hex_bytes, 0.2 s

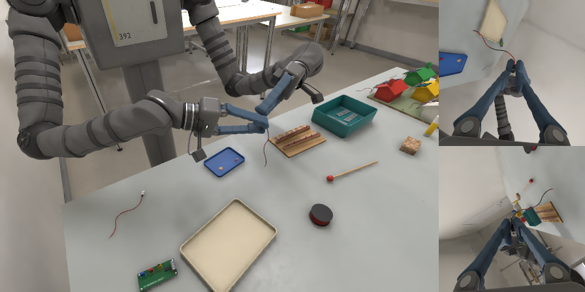R 101 326 448, 96 24 15, -27 92 29, 5. L 104 315 484, -63 26 -73, 6 -92 -39, 14. Camera 1327, -1 66 75, 100 1 0

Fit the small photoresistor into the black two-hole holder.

7F87ED7FD6387F87D5FF97FB7FC80095C81F922E31
